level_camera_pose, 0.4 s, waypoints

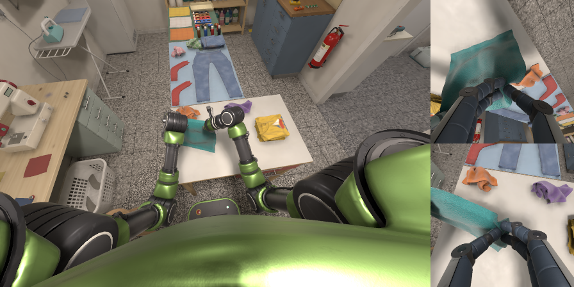R -22 654 444, -11 84 53, 92 -11 36, 0, tips 0 -10 145, 12 6 147, -12 3 146. L -179 656 447, 12 92 36, -78 -13 61, 0, tips 0 10 145, 12 -3 146, -12 -5 146. Base. Head -9 63. Camera 1701, 0 89 45, 100 0 0
R495663361489584553592489536000t500500500i500500500m500500500 L455664362512592536422487561000t500500500i500500500m500500500 B500500500 E500500

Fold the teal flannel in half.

R495651361t500526484i500477488m500481489 L455652362512592537421487560000t500473484i500522488m500520489
